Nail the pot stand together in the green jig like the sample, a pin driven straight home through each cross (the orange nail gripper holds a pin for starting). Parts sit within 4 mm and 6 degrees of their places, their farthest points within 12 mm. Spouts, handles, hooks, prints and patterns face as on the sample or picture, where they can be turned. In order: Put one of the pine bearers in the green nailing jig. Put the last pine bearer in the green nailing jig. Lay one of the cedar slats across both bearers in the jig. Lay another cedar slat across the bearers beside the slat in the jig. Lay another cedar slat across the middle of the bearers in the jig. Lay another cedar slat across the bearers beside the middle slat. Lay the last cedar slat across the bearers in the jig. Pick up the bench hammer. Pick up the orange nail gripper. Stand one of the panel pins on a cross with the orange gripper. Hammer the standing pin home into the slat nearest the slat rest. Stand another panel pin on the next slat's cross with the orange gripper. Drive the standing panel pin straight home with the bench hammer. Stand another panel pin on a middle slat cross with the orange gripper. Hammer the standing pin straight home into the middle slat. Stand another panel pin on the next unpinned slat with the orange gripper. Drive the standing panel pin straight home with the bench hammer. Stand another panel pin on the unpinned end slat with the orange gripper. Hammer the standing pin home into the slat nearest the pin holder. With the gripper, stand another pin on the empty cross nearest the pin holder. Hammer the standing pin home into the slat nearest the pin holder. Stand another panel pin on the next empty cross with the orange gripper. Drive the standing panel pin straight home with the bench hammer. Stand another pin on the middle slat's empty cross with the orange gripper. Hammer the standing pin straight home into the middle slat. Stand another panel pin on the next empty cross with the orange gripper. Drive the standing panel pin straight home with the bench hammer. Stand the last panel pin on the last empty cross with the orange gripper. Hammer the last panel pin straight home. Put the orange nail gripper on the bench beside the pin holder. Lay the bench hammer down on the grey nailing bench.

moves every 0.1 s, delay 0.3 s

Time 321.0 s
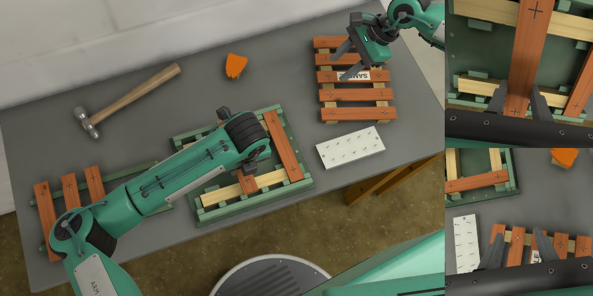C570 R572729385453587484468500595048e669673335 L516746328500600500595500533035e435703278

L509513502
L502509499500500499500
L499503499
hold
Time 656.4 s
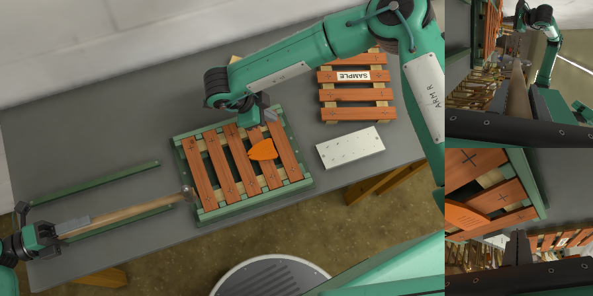C570 R534745360561579503495500600000e578649362 L433728293594491532492400497032e411715188

R508500498499499506500
R515500496498499511500
R521500494497498515500
R524500493497497517500
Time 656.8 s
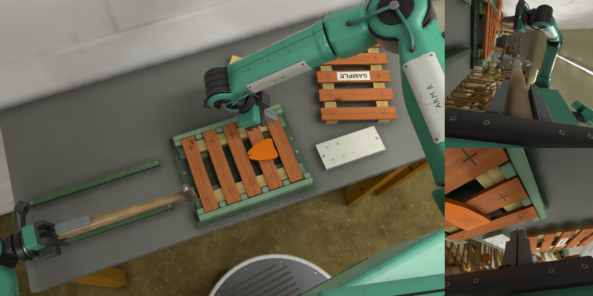C570 R534745360560580504494500600000e578648362 L432728293594491532492400497032e411715188

R524500493497497518500
R524500492496498518500
R524500492496498518500
R524499492496497518500
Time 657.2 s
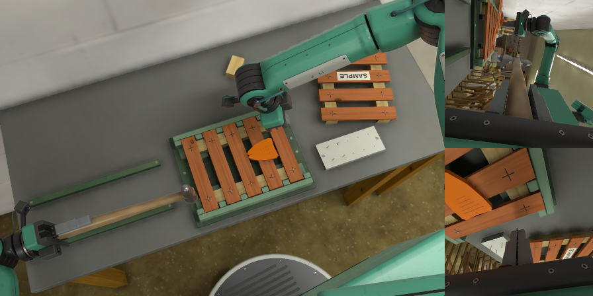C570 R543745358541591502490503599000e596646365 L433727293594491532492400497032e411715188

R524499492496497518500
R524499492496498518500
R524498492497498518500e559505477
R524498492497497518500
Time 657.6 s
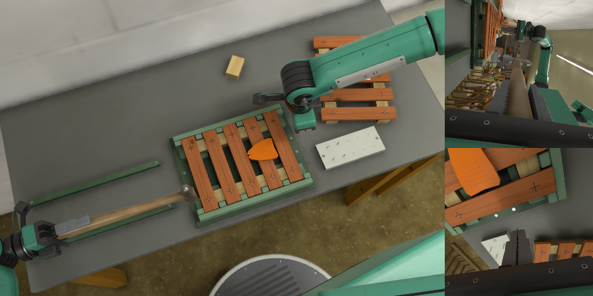C570 R552745354516599497485505599000e622646362 L432728293594491532492400497032e411715188

R524498491496497518500
R524498491496497518500
R524497491496498518500
R524497492496498518500
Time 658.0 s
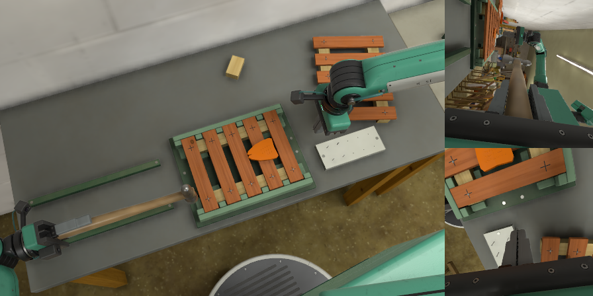C570 R562745351489599492480505598000e649648352 L433727293594491532492400497032e411715188

R524497491496497518500
R523496491497497518500
R524496491497497518500
R525496492496497518500
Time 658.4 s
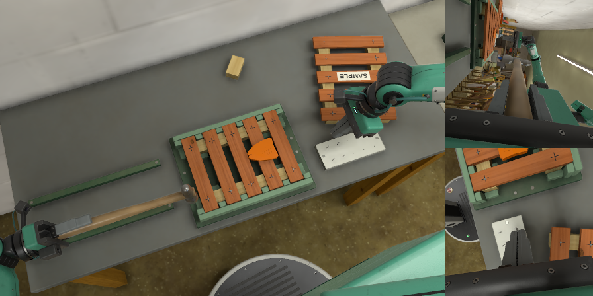C570 R572744348463592486475505597000e672654335 L433727293594491532492400497032e411715188

R524496492496497518500
R523498492497497517500
R518510493498498514500
R512523495498498510500
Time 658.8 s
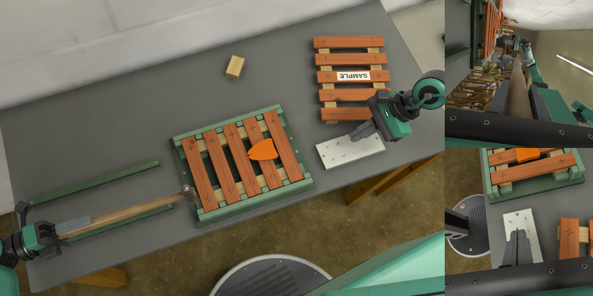C570 R582742345441578479471503596000e686656317 L433727293594491532492400497032e411715188

R506527497
R502523499
R501513499
R500504498
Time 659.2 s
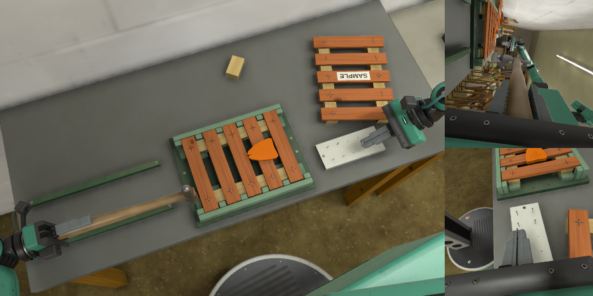C570 R589748342428565475468501595000e689657311 L433727293594491532492400497032e411715188

hold
hold
hold
hold
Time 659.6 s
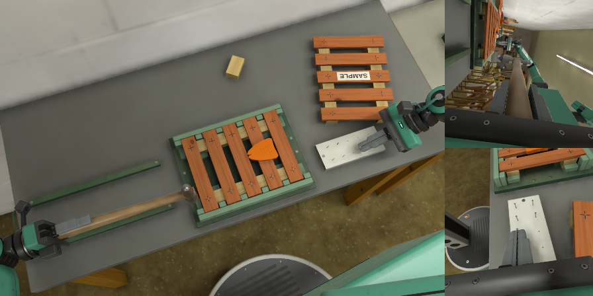C570 R589753342429565475468501595000e687658315 L433727293594491532492400497032e411715188

hold
R499499498
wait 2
R500499499500500501500
hold
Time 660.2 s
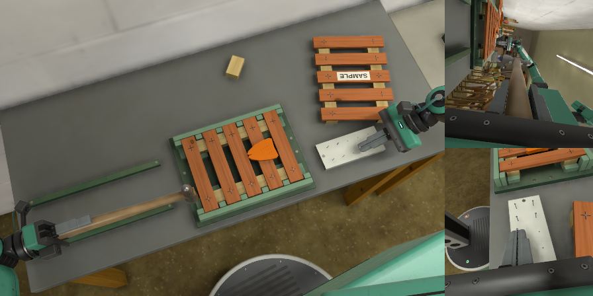C570 R589753342429565475467501595000e687658315 L433727293594491532492400497032e411715188

R500502499
R498507498
R497508498
hold
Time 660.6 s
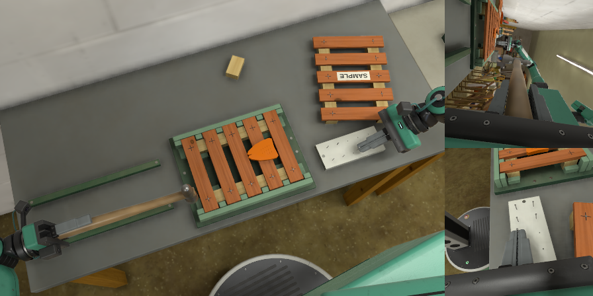C570 R588753342428565475467500595000e687658315 L433727293594491532492400497032e411715188

hold
R501499499
hold
hold
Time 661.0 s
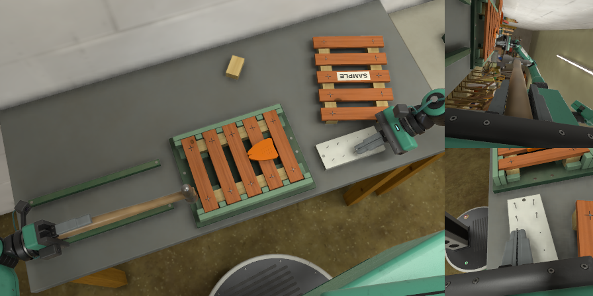C570 R587756342428565475467500595000e685658317 L433728293594491532492400497032e411715188

R500500499
R500501499
R501502499
hold
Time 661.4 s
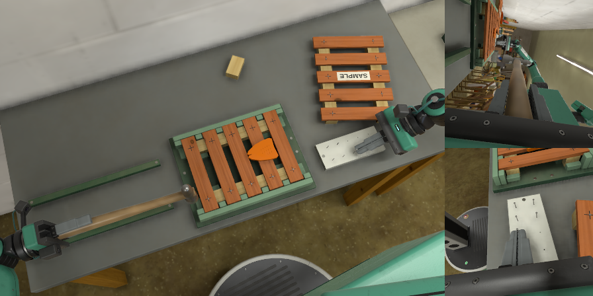C570 R588756342428565475467500595000e685658317 L433727293594491532492400497032e411715188

R500500499
hold
hold
hold
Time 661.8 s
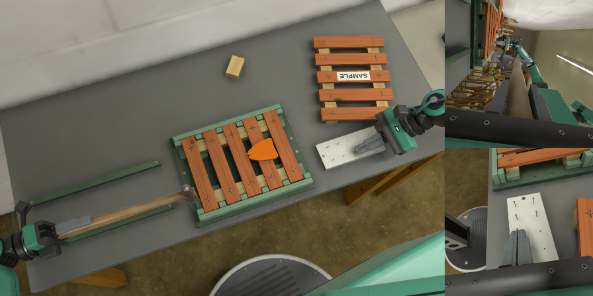C570 R588757342428565475468500595000e685658318 L433727293594491532492400497032e411715188

R501501499
R501502499501500500510
R500501499501500500507
R500500499500500500500
R500499499
R500499499500500500509
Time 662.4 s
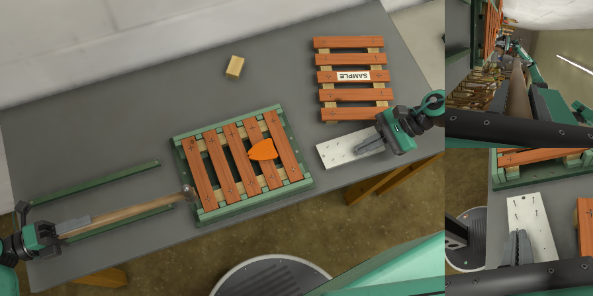C570 R588757342428565475467500595010e685658318 L433727293594491532492400497032e411715188

hold
R501498500
R507492501
R512485503
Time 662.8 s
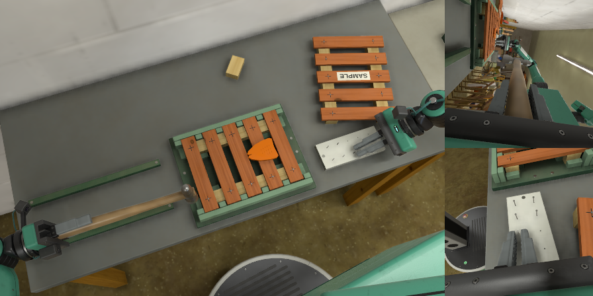C570 R588758342428565475467500595014e685658318 L433727293594491532492400497032e411715188

R513477503
R510471502
R506471501
R502475500
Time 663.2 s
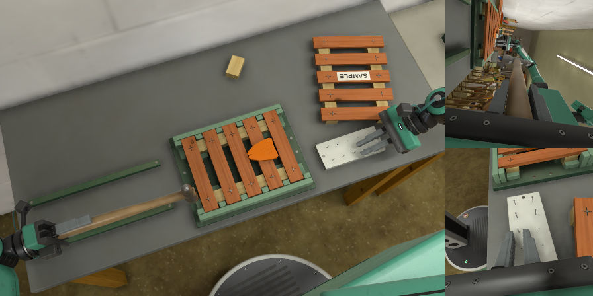C570 R590755343428565475467500595014e687658315 L433727293594491532492400497032e411715188

R501485500
hold
R500499499500500500500
hold
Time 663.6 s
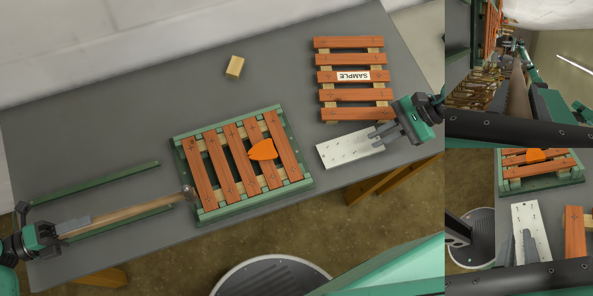C570 R593743344428565475468500595014e691656306 L433727293594491532492400497032e411715188

hold
R489500499500500500540
R476500500500500499540
R463500500501500498540
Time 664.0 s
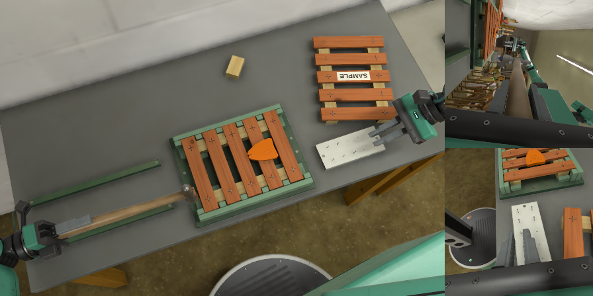C570 R593742344428565475467500595014e692656305 L433727293594491532492400497032e411715188

R455501500501500498520
R450501500501500498500
R448501500
R448500500501500499500
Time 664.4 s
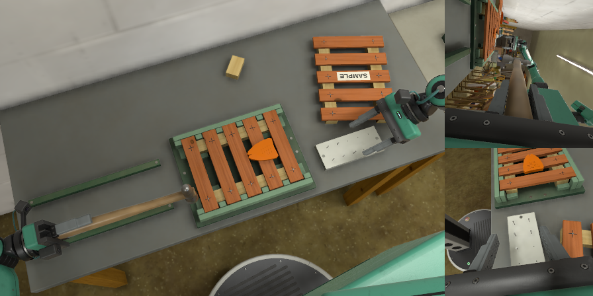C570 R581743344430567475467500595068e688657312 L433727293594491532492400497032e411715188

R450501500501500498500
R451500500501500498500
R454500499501501498500e457497538
R463500499e464494530
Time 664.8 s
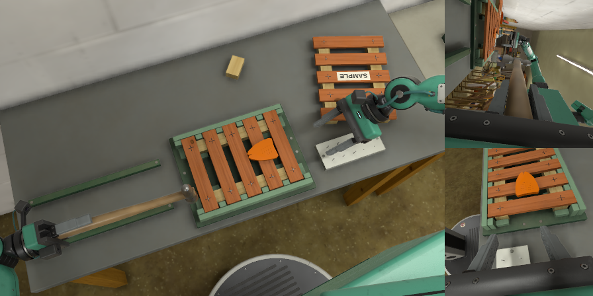C570 R559743345431569476467500594068e676659330 L433727293594491532492400497032e411715188

R475500500501500499500
R488500499
hold
hold
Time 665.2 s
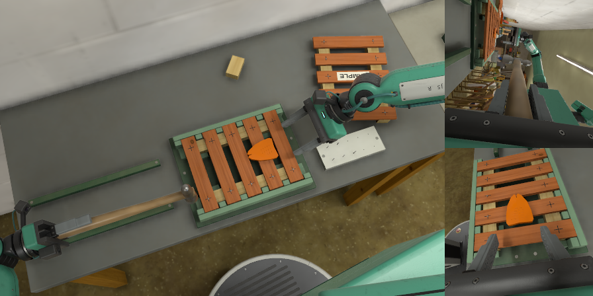C570 R541744345433571477468501595068e659658345 L432728293594491532492400497032e411715188

hold
hold
hold
hold
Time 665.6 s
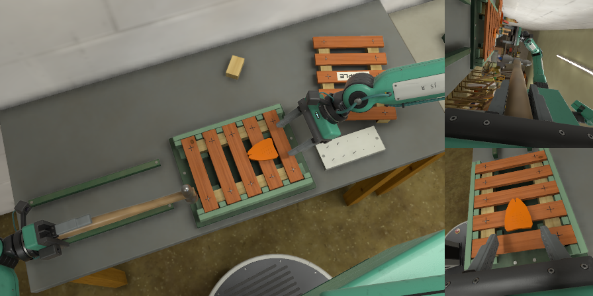C570 R539744345434571477467500595068e656657348 L433728293594491532492400497032e411715188

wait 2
R496504497
R490509494500500501500
R487512493
R487512494
R488510494
R491509495
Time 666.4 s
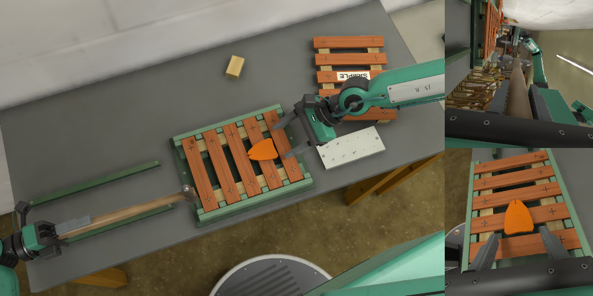C570 R536748343433571477467500595068e652659351 L433727293594491532492400497032e411715188

R495505497
hold
R500500499
hold
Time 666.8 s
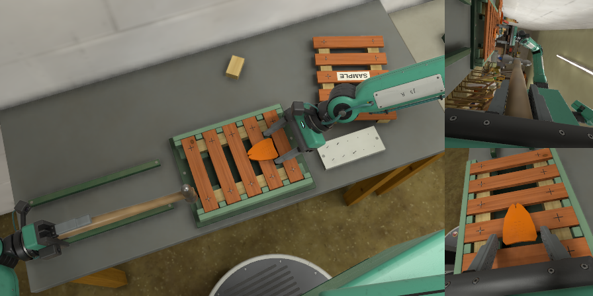C570 R532752342433571477467500594068e646660353 L433728293594491532492400497032e411715188

R501499499500500500460
R501498499500500500460
R501499499500500500460
R501499499500500500490
